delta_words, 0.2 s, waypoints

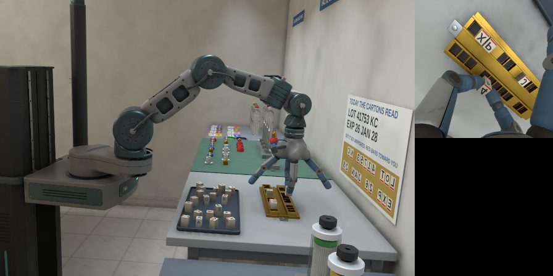R 275 367 1130, 0 100 0, 6 0 100, 13, tips 0 -15 158, 118 0 142, 0 17 158, -118 0 142. Base. Camera 437, 1 19 98, 100 -5 0

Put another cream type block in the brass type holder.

R down 4 tipaway 0 close 13t500502499i500500500m500497499r500500500 B500500500
